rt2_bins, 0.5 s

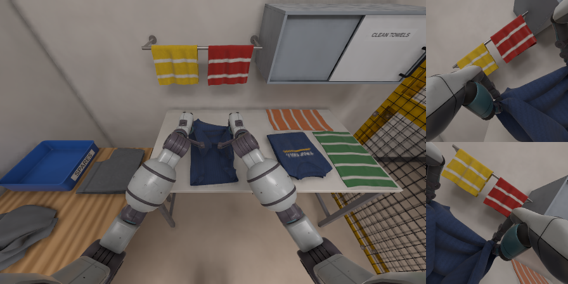R 752 -104 229, 64 1 -77, 77 0 64, 0, tips 23 44 154, 32 63 155, 3 60 154. L 752 122 231, 64 1 -77, -77 0 -64, 0, tips 21 -44 153, 29 -65 156, 4 -59 154. Base. Head 0 46. Camera 117 0 764, 69 0 -72, 0 -100 0

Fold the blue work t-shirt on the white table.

0 105 125 116 128 126 128 255 128 128 128 128 128 128 128 128 128 105 124 116 128 126 128 255 128 128 128 128 128 128 128 128 128 128 128 128 128 128
